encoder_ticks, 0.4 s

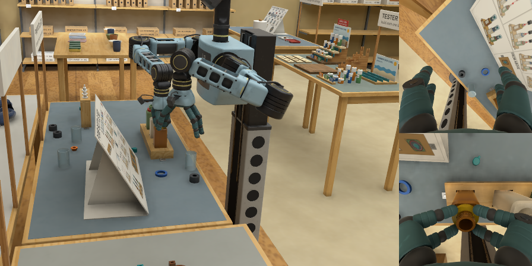R joints 91 2 -97 107 -91 84 14, 301 80 112, 1 -1 -100, 1 -100 1, 21, tips 19 -18 109, 19 18 109, -19 19 108, -19 -19 108. L joints 115 107 -94 131 -82 110 -11, 295 410 229, 0 0 -100, 80 -59 0, 112, tips 19 66 131, 19 -66 131, -19 -66 131, -19 66 131. Torso joints 679. Base. Camera 593 1729 728, -25 -90 -35, -97 25 5
3086,2075,947,3264,1008,3002,2208,21,19,-18,109,19,18,109,-19,19,108,-19,-19,108,3356,3262,981,3538,1112,3296,1927,112,19,66,131,19,-66,131,-19,-66,131,-19,66,131,679,0,0,2048

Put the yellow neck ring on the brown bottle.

3087,2075,948,3264,1010,3003,2207,18,19,-17,109,19,17,109,-19,18,108,-19,-18,108,3352,3238,978,3552,1123,3284,1965,97,19,54,131,19,-54,131,-19,-54,131,-19,54,131,679,0,0,2048
